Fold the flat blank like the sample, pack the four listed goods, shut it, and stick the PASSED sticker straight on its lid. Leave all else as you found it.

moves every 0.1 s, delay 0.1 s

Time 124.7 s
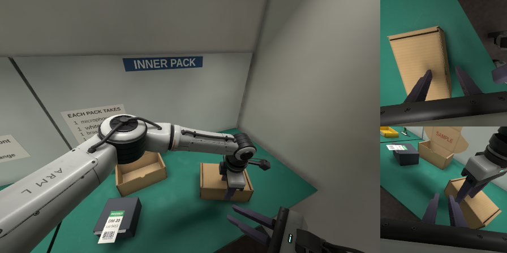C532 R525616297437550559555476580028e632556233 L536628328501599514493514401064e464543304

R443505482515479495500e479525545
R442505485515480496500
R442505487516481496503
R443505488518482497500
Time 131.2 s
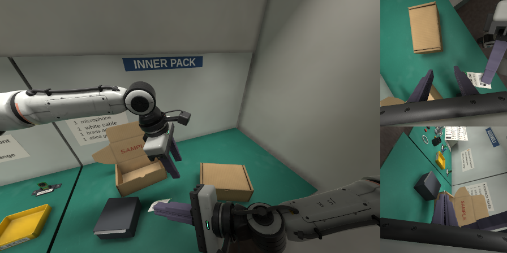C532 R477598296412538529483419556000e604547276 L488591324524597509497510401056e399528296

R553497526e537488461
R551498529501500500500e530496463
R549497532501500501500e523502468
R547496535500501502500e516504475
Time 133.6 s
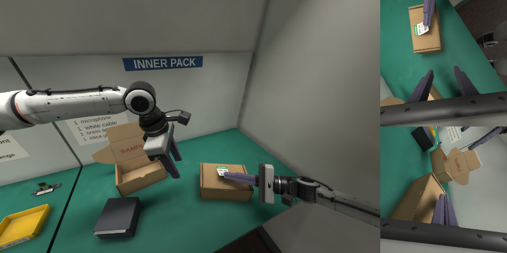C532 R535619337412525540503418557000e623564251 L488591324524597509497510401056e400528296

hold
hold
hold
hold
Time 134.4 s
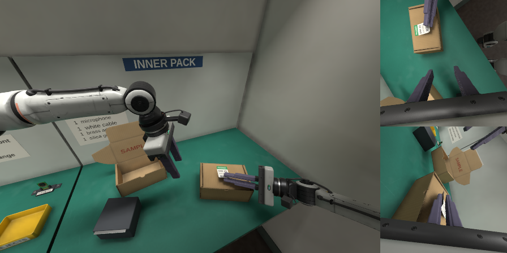C532 R539618335412525540503418557010e625563249 L491592326524596510494512401056e404528298

R552466482497501501500 L548514525506513503500
R550462485496500501506 L547514526507514503472
R551464489494500500500 L545515527508514502500
R554468491492501500538 L546517526508514501480e546507509
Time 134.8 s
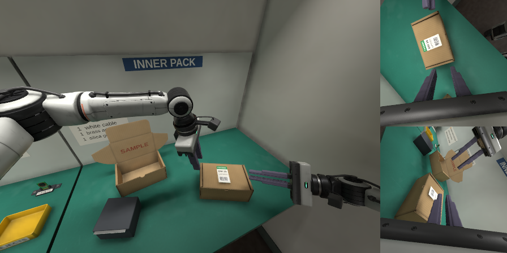C532 R558605329412527540504421561010e631553238 L509597336522597514475519405029e419530304

R556470491491502500500 L546519526508515502500
R553472492492502500500 L545521525509516502490
R532483495495501500500 L542526523509516502500
R510495499 L538532521509517503494
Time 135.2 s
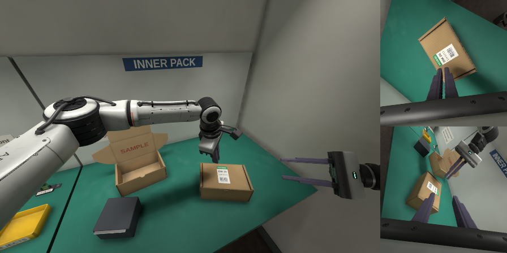C532 R581592325414532539505429570048e634546228 L529606347523595519453528416006e441535307

L528540516508515503500
L518544509507511502500e523522496
L508533504504506501500
L502516502502502500500
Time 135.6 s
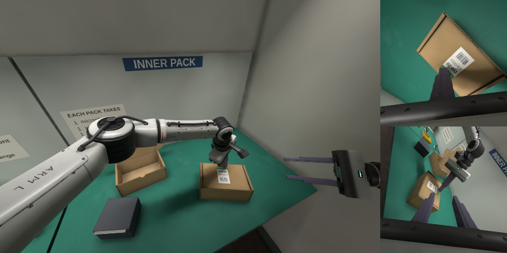C532 R582592325414533539505430571048e634546228 L539623352523594524436533430000e456545306

L500505501
hold
L500496498
L500491494
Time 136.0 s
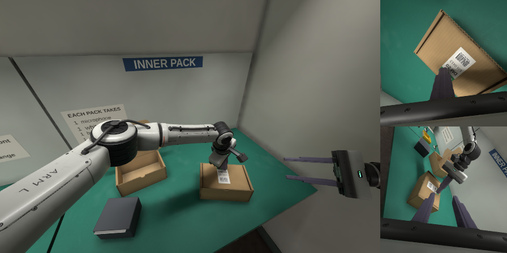C532 R582592325414532539505430571048e634546228 L540625353523594525436534431000e457547305

L499493485
L499501479
L499507485
L500508495
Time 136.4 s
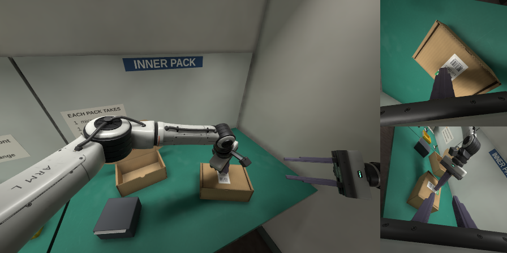C532 R582592325414532539505430571048e634546228 L540624346523594525436534431000e454545306

L500506500
L500501499
L500495498
L500491495
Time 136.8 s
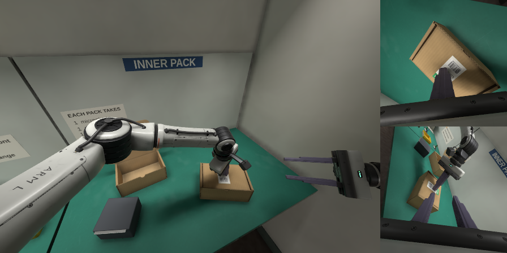C532 R582592325414532539505430571048e634546228 L539625345523594525436534431000e454546306

L499494486
L498501478
L499507484e498497501
L500508495
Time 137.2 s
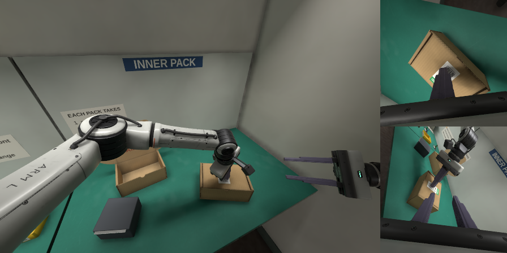C532 R582592325414532539505429571048e634546228 L539624339523594525436534431000e452544307

L501505499
L500501500
L500495498
L500490497
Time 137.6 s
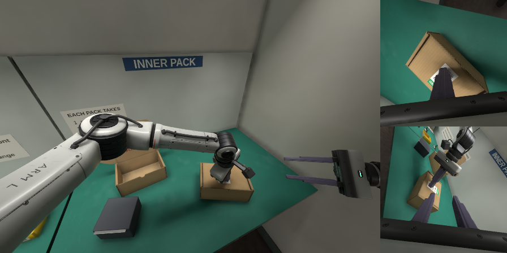C532 R582592325414532539505429571048e634546228 L539625338523594525436534431000e452544306

L500492498
hold
hold
hold
L495476498500500497500
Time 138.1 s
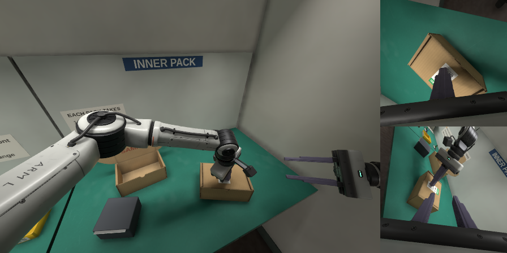C532 R582592325414532539505430571048e634546228 L539623337523594525436534431000e452542307

L488453495500499494510
L474449494499496491509
L463458494497493489513e442482498
L453469495494490491500e439486493
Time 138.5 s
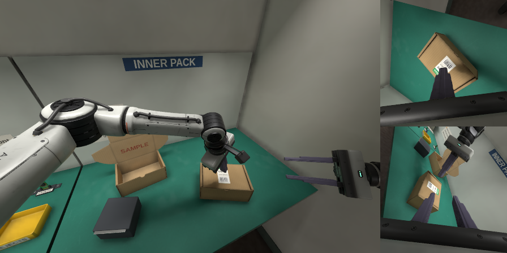C532 R582592325414532539505429571048e634546228 L531605335532591526443540428001e439535307

L447477494492488494508
R500500500 L444484494492487497500
L443488494491487499531
L442490495491487500500e454496479
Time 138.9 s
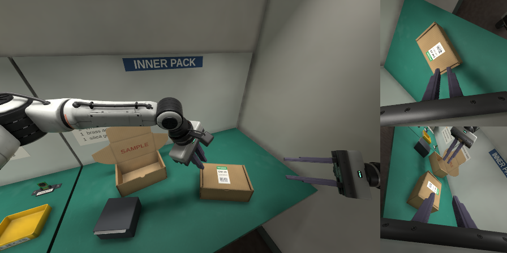C532 R582592325414532539505430571048e634546228 L507595333535591523461537415028e413532303

L445491496492487501500
L466495497495492501500
L489499499
hold
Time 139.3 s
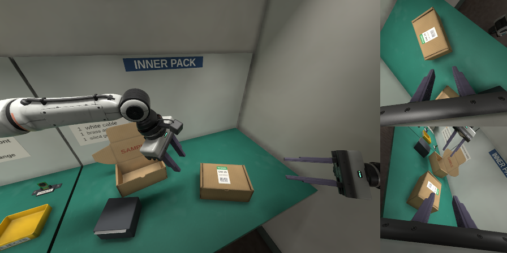C532 R582592325414532539505429571048e634546228 L489592331533592520474529408048e396531294

hold
hold
hold
hold
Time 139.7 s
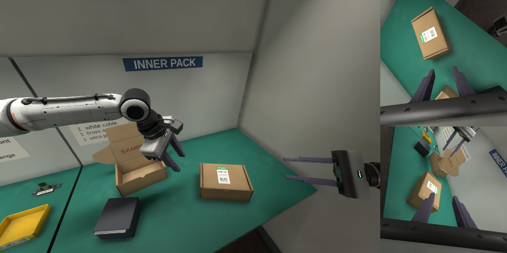C532 R582592325414532539505430571048e634546228 L489592331532593519474528408048e396531294

hold
hold
hold
hold
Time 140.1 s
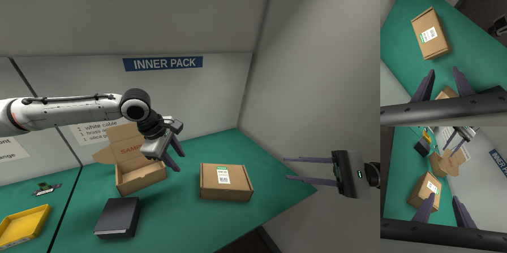C532 R582592325414532539505430571048e634546228 L489592331532593519474528408048e396531294

hold
hold
hold
hold
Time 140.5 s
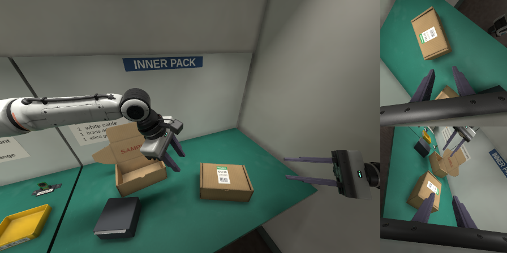C532 R582592325414532539505430571048e634546228 L489592331532593519474528408048e396531294

done
